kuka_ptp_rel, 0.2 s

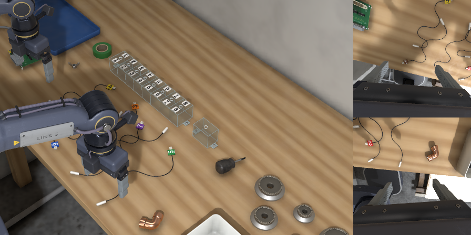R joints 23 -8 -3 100 -19 80 -24, 299 -426 163, 0 0 -100, 0 -100 0, 94. L joints -39 36 -8 74 -13 81 35, 469 0 149, 0 0 -100, 0 -100 0, 110. Torso joints 372. Camera -227 -1017 1191, 55 41 -72, 61 -79 2

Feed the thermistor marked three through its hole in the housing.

R: PTP_REL {A1 -2.41, A2 2.09, A3 3.13, A4 1.23, A5 -0.43, A6 -1.31, A7 4.11}
R: GRIP(54.3)
L: PTP_REL {A1 1.28, A2 -3.92, A3 -0.51, A4 4.62, A5 -0.57, A6 -1.22, A7 -1.61}
